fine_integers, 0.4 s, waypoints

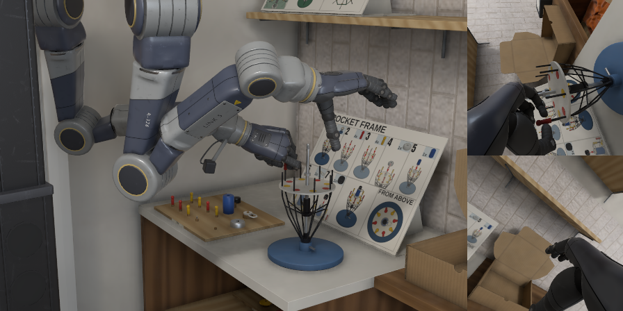R 381 -359 377, 57 -9 -82, 81 -14 57, 96, tips 15 -12 123, 21 106 124, 4 106 125, -13 107 122, -28 104 102. L 525 -31 206, 78 20 -59, -28 96 -5, 5, tips 17 -31 106, 20 -58 108, 7 -45 63, -10 -43 57, -22 -42 51. Base. Camera -487 -1110 597, 60 76 -24, 78 -62 0
38054,-35942,37671,20021,16948,5360,9600,1496,-1203,12306,2110,10565,12424,396,10634,12532,-1254,10669,12162,-2814,10436,10223,52470,-3071,20573,-3456,21792,1015,491,1708,-3147,10597,2018,-5794,10829,673,-4482,6311,-972,-4319,5687,-2215,-4213,5109,0,0,0

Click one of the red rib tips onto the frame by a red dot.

38016,-35939,37686,20011,16942,5360,9600,1492,-1200,12307,2112,10562,12425,393,10631,12533,-1256,10666,12164,-2816,10434,10224,51787,-3252,23778,-3569,21940,938,828,1710,-2955,10605,1804,-6338,10728,623,-4302,7257,-963,-3892,6307,-2157,-3946,5593,-10,-7,1
